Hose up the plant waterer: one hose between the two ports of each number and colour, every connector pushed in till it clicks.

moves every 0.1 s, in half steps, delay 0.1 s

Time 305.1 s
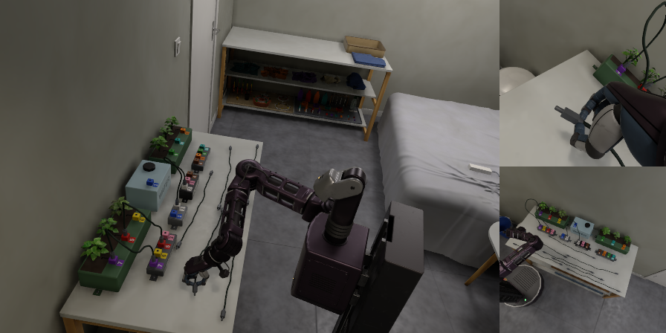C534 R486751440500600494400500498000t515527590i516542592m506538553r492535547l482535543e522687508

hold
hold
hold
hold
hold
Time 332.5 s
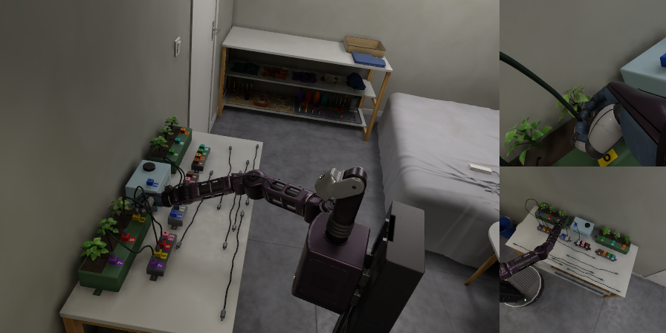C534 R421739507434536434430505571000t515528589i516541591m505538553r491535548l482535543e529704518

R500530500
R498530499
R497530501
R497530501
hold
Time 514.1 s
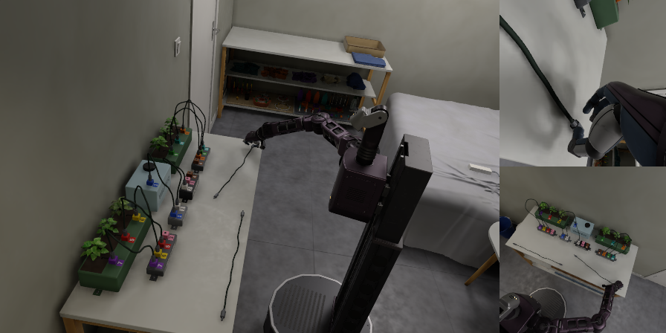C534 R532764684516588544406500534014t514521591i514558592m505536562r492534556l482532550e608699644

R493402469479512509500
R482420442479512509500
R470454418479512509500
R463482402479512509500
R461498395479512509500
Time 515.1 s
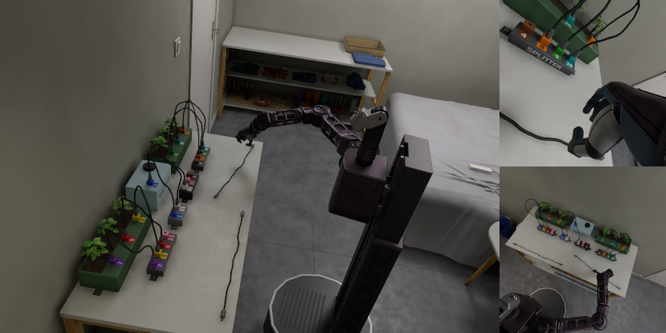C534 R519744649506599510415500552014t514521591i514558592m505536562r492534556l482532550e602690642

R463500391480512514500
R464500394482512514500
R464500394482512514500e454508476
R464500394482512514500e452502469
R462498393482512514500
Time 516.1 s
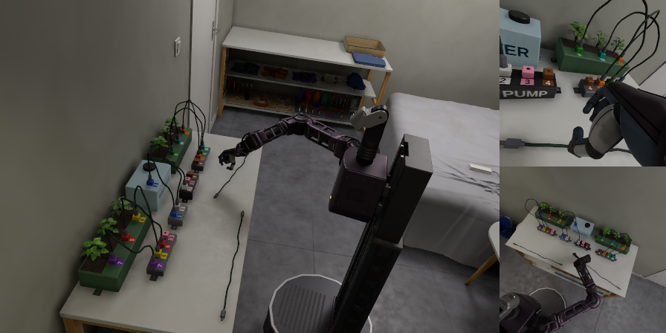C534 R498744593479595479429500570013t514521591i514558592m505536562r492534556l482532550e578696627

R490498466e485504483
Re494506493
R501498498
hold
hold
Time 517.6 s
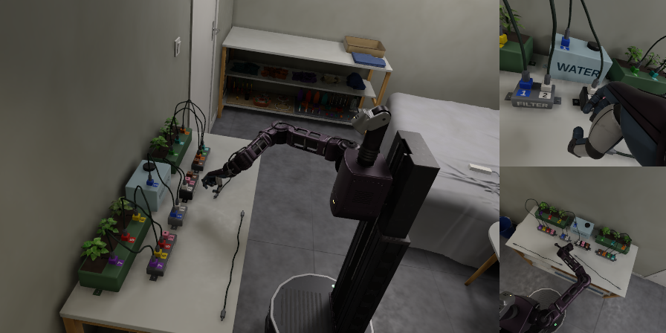C534 R486744547482593469414500552013t514521591i514558592m505536562r492534556l482532550e555697606

R503498499499502502500 B497497581
B497497580
R503498499500500500500 B498497579
R501500496 B498497576
B498497570
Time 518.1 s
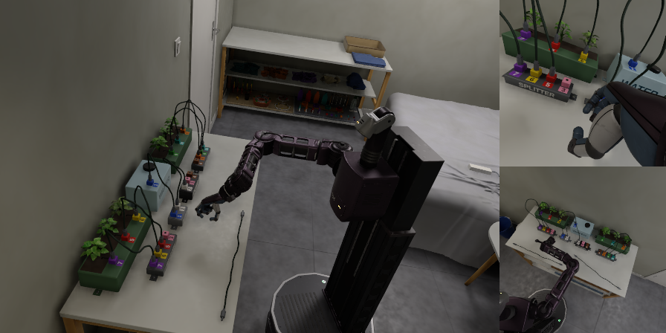C534 R489744504491593465403500525013t514521591i514558592m505536562r492534556l482532550e537697581

B498498562
B498498553
B499499543
B499499532
B499499520
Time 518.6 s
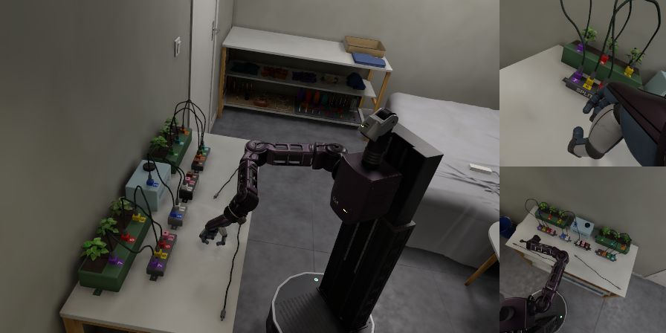C534 R497744477498593464400500507013t514521591i514558592m505536562r492534556l482532550e529697559

hold
hold
hold
hold
hold
R512502479497502501500e501494481
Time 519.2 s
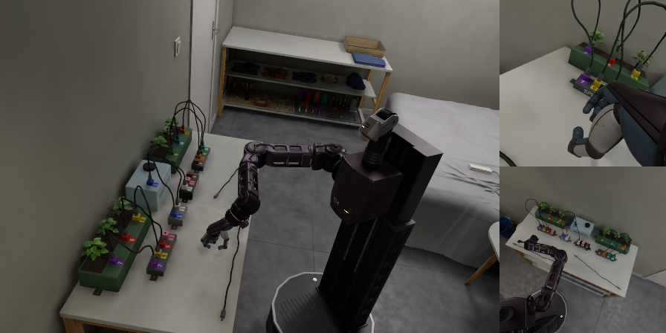C534 R499744473499593464400500503013t514521591i514558592m505536562r492534556l482532550e528697556

R521506457496502500500e503488460
R531508431493504502500e507498438
R539512416493506502500e512500423
R544514410491506501500e518496415
R542516409491506501500e524502411
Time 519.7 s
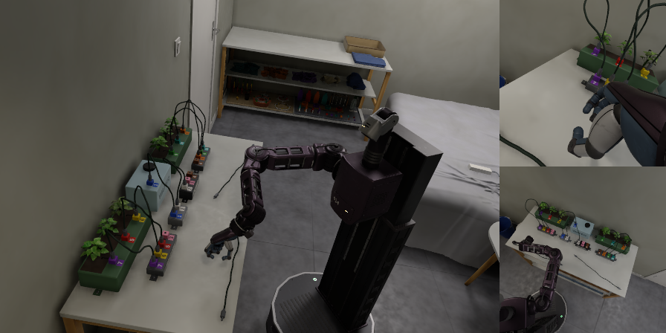C534 R504746461498592460400500506013t514521591i514558592m505536562r492534556l482533550e529696544

R538522407491504501500e530518411
R530530411493504502500e536530418
R519536428e536530428
R508538445
R501530464
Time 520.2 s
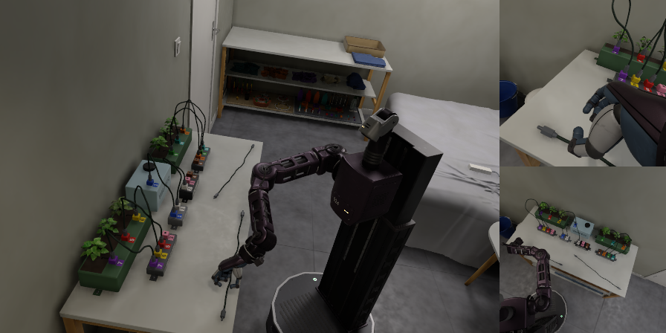C534 R511751440496589455400500510013t514521591i514558592m505536562r492534556l482533550e537700523

R500520478e517526479
R499510491
hold
R502498501
hold
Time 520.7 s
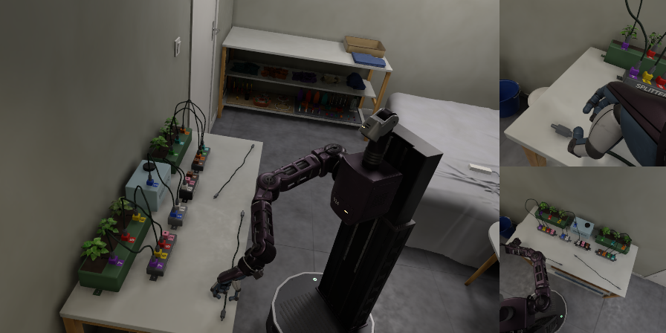C534 R511757433496589455400500510013t514521591i514558592m505536562r492534556l482533550e541705517

hold
R500520494
R502540490e517540489
R502552490e522556487
R503550493e521548489
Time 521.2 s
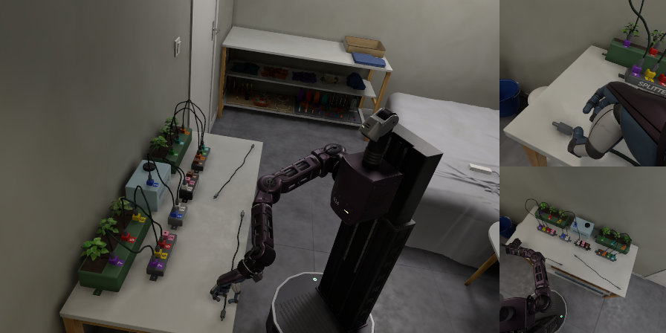C534 R511761432496589455400500510013t514521591i514558592m505536562r492534556l482533550e543709516

R501540496502502501500e521534491
R503526499
R502512501500500500500
hold
hold
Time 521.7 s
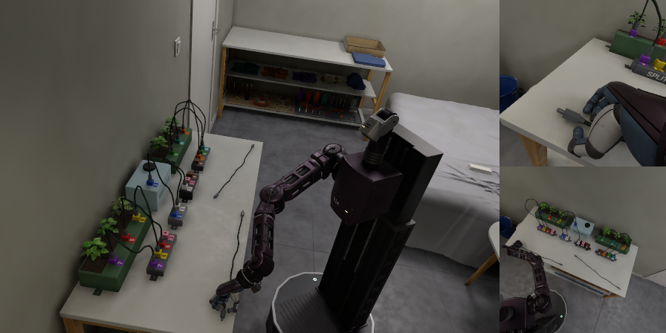C534 R511770431495590456401500510013t514521590i514558592m505536562r492534556l482533550e547717514

Rt500504500i500495500
hold
Rt500504500
Ri501495500
Rt500502500i501495500
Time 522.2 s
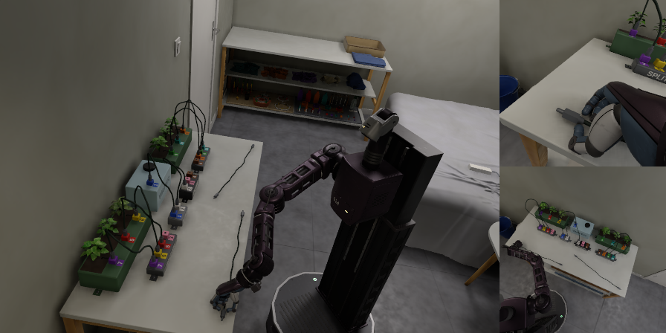C534 R511770431496589455400500510008t515524590i515554592m505536562r492534556l482533550e546717514

Ri501495500
Rt499497500i500495500
Ri500495500
Ri500495500
Ri501495500
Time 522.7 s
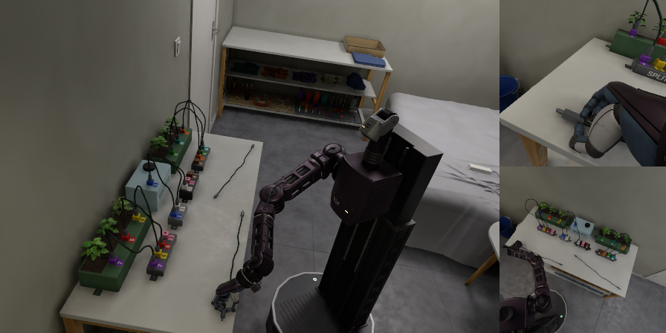C534 R511770431496589455401500510005t514524590i515548592m505536562r492534556l482533550e546717514

Rt501503499i501497498
Rt501508498i501494496m500500498r500500498l500500498
R502496501t501509497i501494495m500500497l501500498
R502482501i501494497r500500497
R503468510t500507497i501494497m500500497l501501498
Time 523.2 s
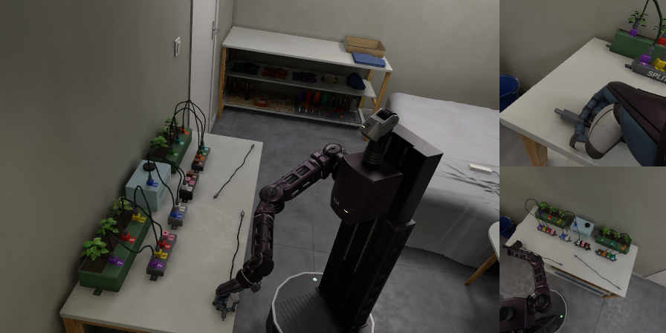C534 R511770431496589455401500510001t515526590i516543590m505536561r492534555l482533549e546717515

R507468537t500508497i501493497r500500498
R509476570t501508497m500500497r500500498l500500498
R511486594t501510496i501491495r500500498l500500498e447492598
R512490601t502512495i500490494m500500497r500500498e453490600
R510492592506494500500t502514493i500488492r500500498l500500498e461472584
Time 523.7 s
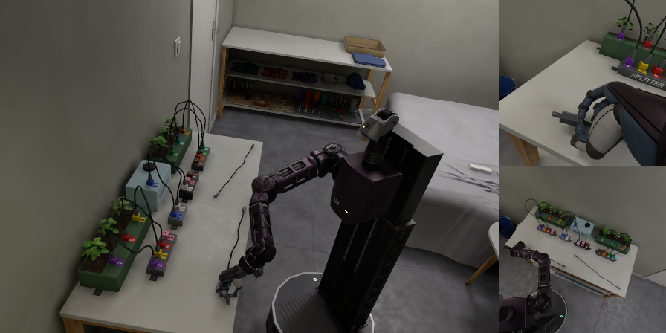C534 R512764443495589455401500510000t514527590i519542591m505536557r492534551l482533546e538714528

R507492576513490499500t502515492i501487490m500500498r500500498e469448559
R504490557520484499500t502517491i503485489m500501498r500501498l500501498e477438538
R502492544524478499500e485452527
R499490536528476500500t502517491r500501499e491464518
R500490534528476500500r500501499l500501499e493468519
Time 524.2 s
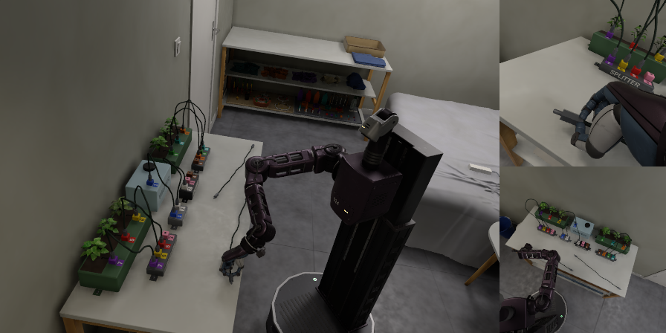C534 R514762461500594465400499499000t514528590i516542591m505537554r492534549l482534543e530704542

R498488533527476502500e494468517
R494488532526476504500e495468513
R488486530526476506500
R485484528528476506500r499501499
R481484527528476506500
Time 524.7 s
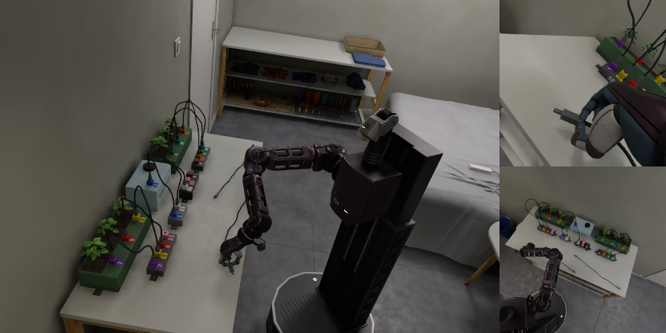C534 R512760471502599489402500478000t514528590i516543591m505537553r492535548l482535543e529696546

R480486524527476508500
R477486521524476509500
R476486518524476511500
R474484518524476511500
R473484515525474514500
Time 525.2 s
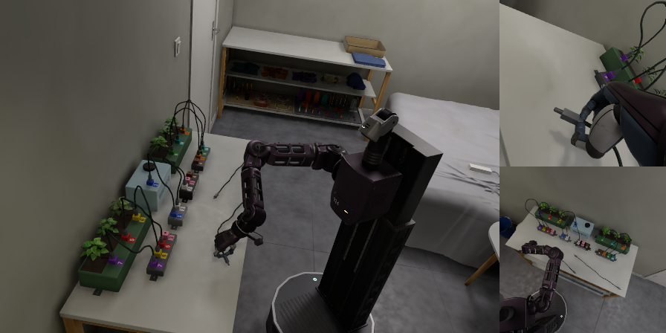C534 R506756478495599511409500458000t514528590i516542591m505537553r491536547l482535543e529690548

R471484514525474514500
R469484514524474516500e502478494
R468484516523474518500e502478501
R468484516523472519500e500486504
R468484516522474521500e500494506
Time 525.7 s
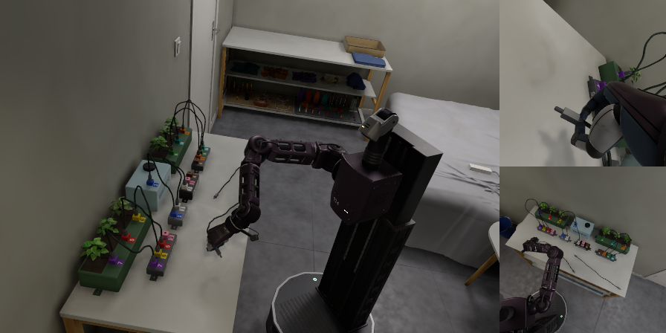C534 R497752482478593528421500438000t514528590i516542591m505537553r491536547l482535543e529685548

R468484516522474521500
R469484514521472523500
R468484516519472522500
R468486516517474524500
R468486517516474525500
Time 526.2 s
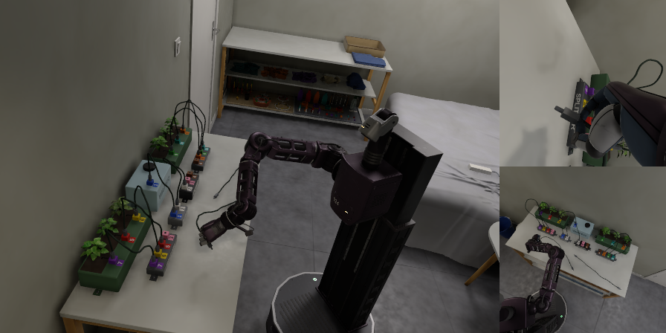C534 R489749486456582536437500423000t514528590i516542591m505537553r491536547l482535543e529683550

R470484516516472525500
R470484516516472525500e497508531
R470486516513474527500e496516533
R468486517511474528500
R468486517511472528500
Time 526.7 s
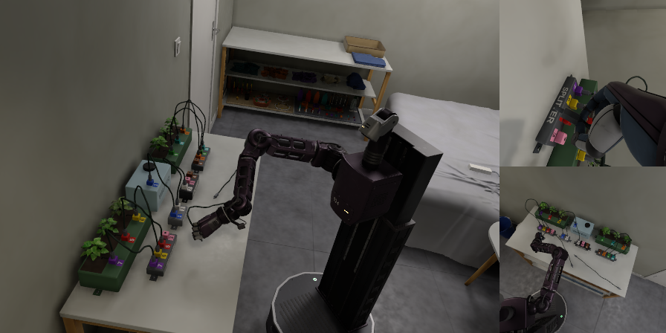C534 R478744491429563532459500409000t514528590i516543591m505537553r491536547l482535543e528683557

R469486518510472530500e499518540
R470486516508474529500
R468484517506472530500
R466484517506472530500
R466488517504474529500
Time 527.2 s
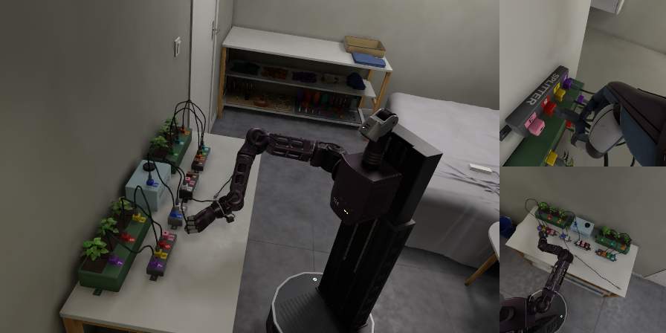C534 R469740495410541517481500402000t515528590i516543591m505537553r491536547l482535543e528687566

R457492516503476527500
R451502515500480522500
R449512510501486515500
R451522505
R464520499
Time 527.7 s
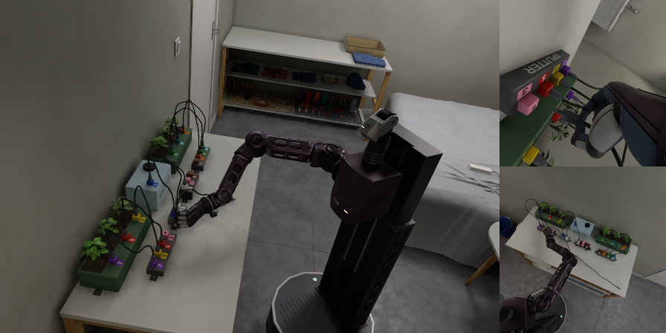C534 R458739498402522501499500400000t515529590i516543591m505537553r491536547l482535543e529696572

R477514498
R492504499
R500500500
hold
hold
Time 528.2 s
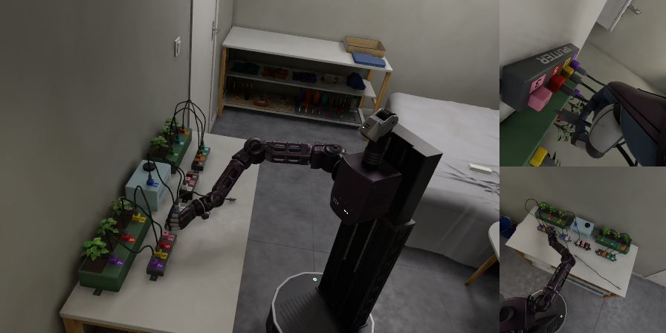C534 R451743499402520499501500400000t515529590i516543591m505537553r491536547l482535543e529701570

hold
hold
hold
hold
hold
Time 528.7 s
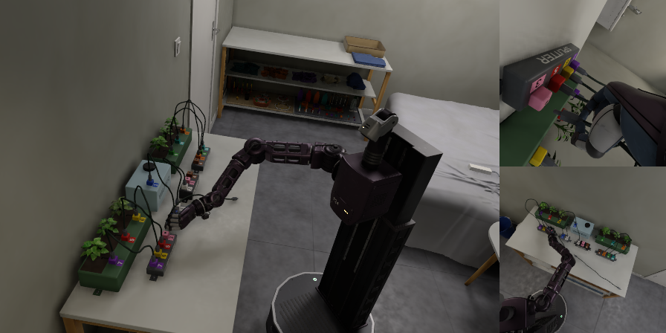C534 R451743499402520499501500400000t515529590i516543591m505537553r491536547l482535543e529701570

hold
hold
hold
hold
hold
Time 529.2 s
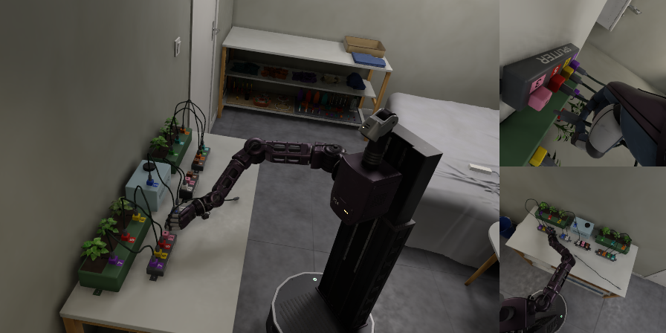C534 R451743499402520499501500400000t515529590i516543591m505537553r491536547l482535543e529701570

hold
hold
hold
hold
hold
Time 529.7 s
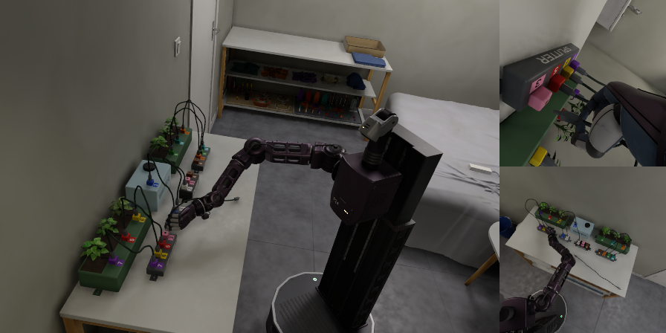C534 R451743499402520499501500400000t515529590i516543591m505537553r491536547l482535543e529701570

hold
hold
hold
hold
R498500499494500487500
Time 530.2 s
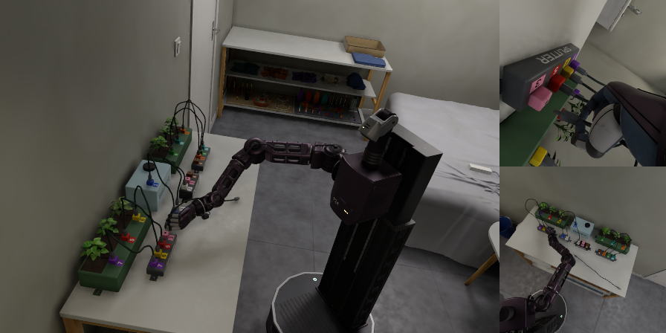C534 R451743499402520499501500400000t515529590i516543591m505537553r491536547l482535543e529701570

R494502498488500476500
R492502499487500473500
R494504498490500477500
R496506499492500482500
R498506499494500489500
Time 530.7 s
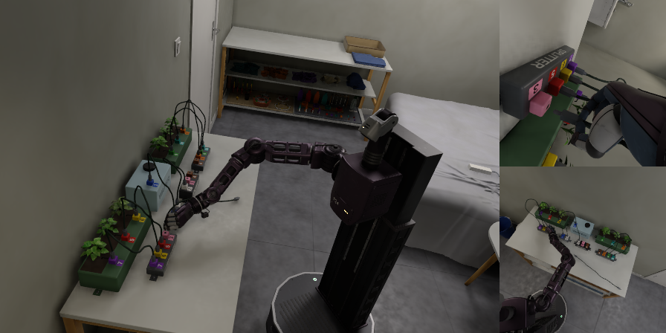C534 R450744499406534497500493400000t515529590i516543591m505537553r491536547l482535543e529700569

R500504500498500495500
hold
hold
hold
hold
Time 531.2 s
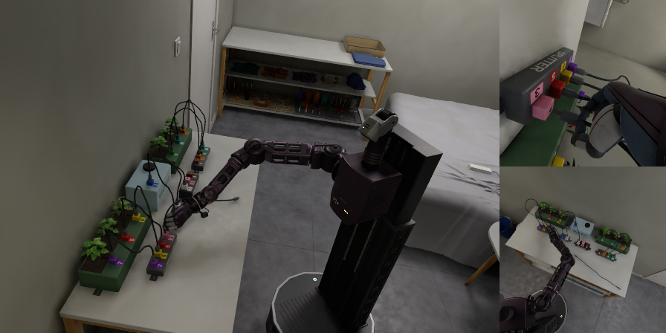C534 R449746498409541496500489401000t515529590i516543591m505537553r491536547l482535543e529701569

hold
hold
hold
hold
hold
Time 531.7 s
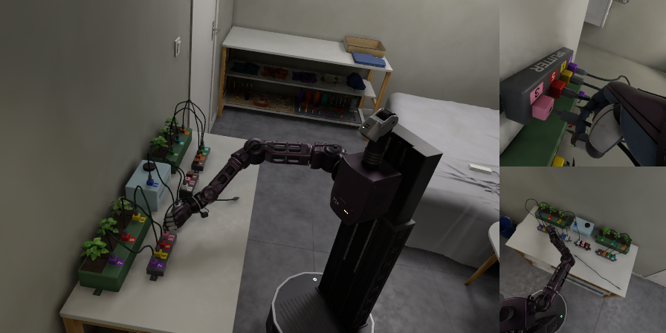C534 R449746498409541496499489401000t515529590i516543591m505537553r491536547l482535543e529701569

R503500499500498500500
R504502500
R504504500
R504506500
R503508499
R503510499
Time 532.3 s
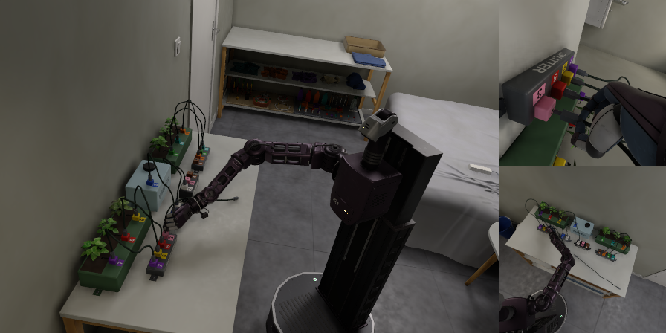C534 R449747499409541495500489401000t515529590i516543591m505537553r491536547l482535543e529702569

R503512499
R503514499e501510496
R503514499e501506496
hold
hold
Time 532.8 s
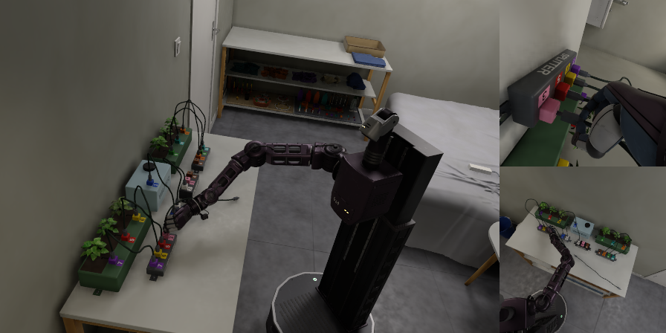C534 R449748498409541495500489401000t514529590i516543591m505537553r491536547l482535543e529704568

hold
R502512501
R501518503
R501522503
R501524503
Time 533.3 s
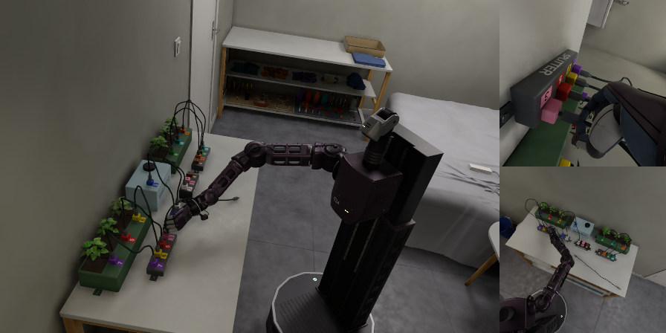C534 R449749499409540495500489401000t514529590i516543591m505537553r491536547l482535543e529705568

R502528501
R502530501
R502532501
R500528500
R502526501
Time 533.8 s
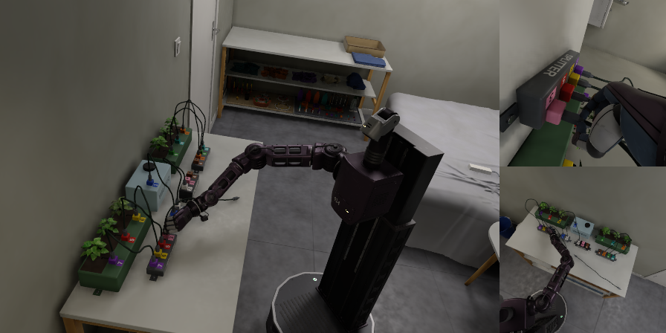C534 R449750499409540495500489401000t514529590i516543591m505537553r491536547l482535543e530707568

hold
hold
R503514499
R503504499
R501498498
